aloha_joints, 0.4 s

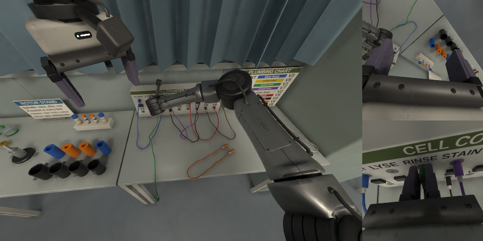R joints 103 32 -124 80 40 -67 -74, 732 -319 161, 71 -50 -49, -57 -82 1, 12. L joints 137 -1 -106 64 139 -98 62, 468 -75 476, 0 0 -100, 0 100 0, 94. Torso joints 256. Base. Camera 218 -50 604, 51 -44 -74, -65 -76 0
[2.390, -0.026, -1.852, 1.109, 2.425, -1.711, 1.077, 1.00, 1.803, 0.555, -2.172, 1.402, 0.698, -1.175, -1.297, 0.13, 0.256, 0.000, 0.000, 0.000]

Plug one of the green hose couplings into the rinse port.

[2.386, -0.036, -1.853, 1.085, 2.420, -1.715, 1.066, 1.00, 1.757, 0.555, -2.116, 1.304, 0.649, -1.137, -1.348, 0.00, 0.258, 0.000, 0.000, 0.000]
